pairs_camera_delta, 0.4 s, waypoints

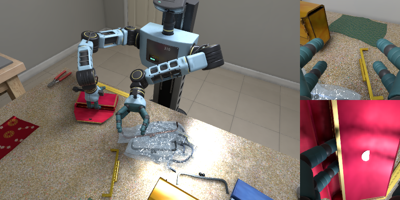R -277 15 1007, -3 50 87, 12 -86 50, 95, tips 19 -19 131, 19 92 115, -19 91 115, -19 -20 131. L -69 105 706, -12 87 -48, -99 -11 4, 70, tips 19 43 131, 19 -43 131, -19 -43 131, -19 43 131. Camera 738, 5 -73 -68

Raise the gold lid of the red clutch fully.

R: position x=+6 y=-1 z=+3 rotation rx=+1.7 ry=-3.1 rz=+12.7 grip=-1 thumb thumb_x=+0 thumb_y=+0 thumb_z=+1 index index_x=+0 index_y=+0 index_z=+0 middle middle_x=+0 middle_y=+0 middle_z=+0 ring ring_x=+0 ring_y=+2 ring_z=+0 | L: position x=+0 y=+0 z=+0 grip=-1 thumb thumb_x=+0 thumb_y=+0 thumb_z=+0 index index_x=+0 index_y=+0 index_z=+0 middle middle_x=+0 middle_y=+0 middle_z=+0 ring ring_x=+0 ring_y=+0 ring_z=+1
